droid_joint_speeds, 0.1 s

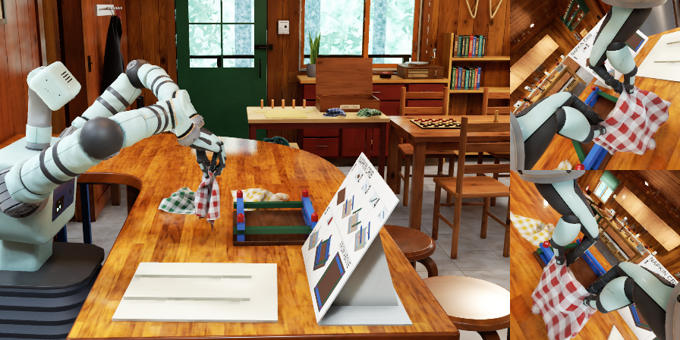R joints 121 55 -84 105 107 -75 87, 527 -21 1192, 2 11 -99, 95 30 5, 0, tips 12 32 105, 19 42 106, 4 48 104. L joints 142 58 -112 109 110 -56 83, 524 56 1191, 4 -10 -99, -97 24 -6, 0, tips 13 -34 104, 18 -43 106, 3 -47 104. Torso joints 263. Base. Camera 695 -1695 1626, -3 97 -24, 100 3 0

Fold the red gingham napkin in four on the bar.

[-0.09, -0.05, -0.04, 0.03, -0.16, 0.08, 0.07, 1.00, 0.000, 0.000, 0.000, 0.000, 0.000, 0.000, 0.000, 0.000, 0.000, -0.10, 0.00, -0.05, 0.07, -0.22, 0.11, 0.09, 1.00, 0.000, 0.000, 0.000, 0.000, 0.000, 0.000, 0.000, 0.000, 0.000, 0.000, 0.000, 0.000, 0.00]
